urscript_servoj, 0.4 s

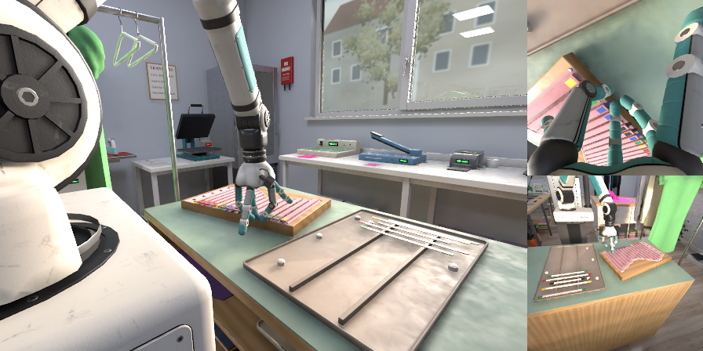R joints -33 33 108 -1 37 -72, 504 282 51, 5 1 -100, -28 96 0, 17, tips 0 -16 147, 112 -36 130, 9 14 147, -9 13 147, -110 -36 132. Torso joints 706. Base. Camera 100 -234 299, 62 75 -21, 77 -64 -2
servoj([-0.5705, 0.5673, 1.8826, -0.0242, 0.6390, -1.2599])
rq_move(228)
set_thumb([0.000, -0.016, 0.147])
set_index([0.112, -0.036, 0.130])
set_middle([0.009, 0.014, 0.147])
set_ring([-0.009, 0.013, 0.147])
set_little([-0.110, -0.036, 0.132])
set_torso([0.706])
set_base([0.000, 0.000, 0.0000])

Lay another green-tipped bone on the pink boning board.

servoj([-0.4997, 0.5362, 1.8542, -0.0344, 0.7026, -1.1118])
set_index([0.114, -0.037, 0.128])
set_ring([-0.010, 0.013, 0.146])
set_little([-0.114, -0.037, 0.128])
set_base([0.000, 0.000, -0.0004])
